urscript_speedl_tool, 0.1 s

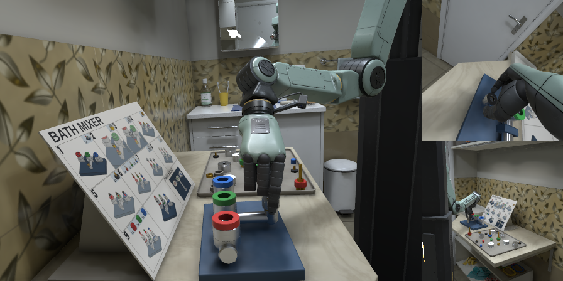R 99 250 535, -1 100 0, -13 0 -99, 25, tips 19 26 149, 20 87 150, 8 53 89, -14 49 79. Base. Camera 337, -2 23 97, 100 7 0

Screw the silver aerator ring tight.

speedl(in_tool([0.000, 0.000, 0.000, -0.02, -0.01, -1.47]), a=5)
rq_move(200)
set_thumb([0.000, 0.000, 0.000])
set_index([0.000, 0.000, 0.000])
set_middle([0.000, 0.000, 0.000])
set_ring([0.000, 0.000, 0.000])
set_base([0.000, 0.000, 0.00])
